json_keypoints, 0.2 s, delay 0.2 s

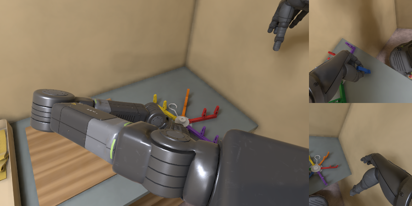R 434 45 506, -1 0 -100, 100 0 -1, 96, tips 15 -12 123, 21 106 124, 4 106 125, -13 107 122, -28 104 102. L 286 235 56, 0 0 -100, -45 89 0, 0, tips 12 -36 124, 17 -58 125, 7 -44 66, -10 -40 59, -21 -40 53. Base. Camera -176 200 741, 69 21 -69, 33 -94 4
{"right": {"points": [434.8, 45.5, 625.6, 376.1, 45.0, 506.0, 492.1, 44.9, 505.3], "thumb": [14.9, -12.0, 123.1], "index": [21.1, 105.6, 124.2], "middle": [3.9, 106.3, 125.3], "ring": [-12.5, 106.7, 121.6], "little": [-28.2, 104.4, 102.2]}, "left": {"points": [286.0, 234.7, 176.5, 281.7, 243.8, 56.5, 290.7, 226.0, 56.4], "thumb": [12.4, -36.4, 123.9], "index": [17.1, -58.4, 125.2], "middle": [6.5, -43.9, 66.4], "ring": [-9.8, -39.8, 58.9], "little": [-21.5, -39.8, 52.9]}, "base": [0.0, 0.0, 0.000]}

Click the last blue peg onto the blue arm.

{"right": {"points": [435.3, 45.5, 625.5, 376.6, 45.0, 505.8, 492.6, 44.9, 505.2]}, "left": {"points": [286.8, 235.2, 176.3, 280.8, 246.6, 56.3, 292.6, 223.9, 56.3], "thumb": [13.4, -31.0, 124.1], "index": [16.5, -63.8, 125.4], "middle": [6.5, -43.9, 68.0], "ring": [-9.8, -39.9, 60.8], "little": [-21.2, -39.8, 54.5]}}
